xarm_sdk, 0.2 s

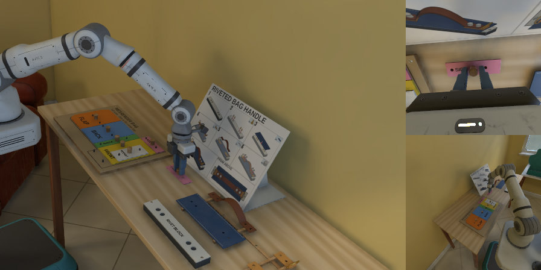R 445 -558 24, 0 0 -100, -15 -99 1, 24. Camera -551 -1620 955, 63 61 -47, 73 -68 9
arm.set_servo_cartesian([445.5, -557.6, 24.0, 179.7, 0.1, -8.5])
arm.set_gripper_position(187)

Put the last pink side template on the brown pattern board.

arm.set_servo_cartesian([445.6, -557.6, 21.7, 179.5, 0.1, -8.5])
arm.set_gripper_position(2)
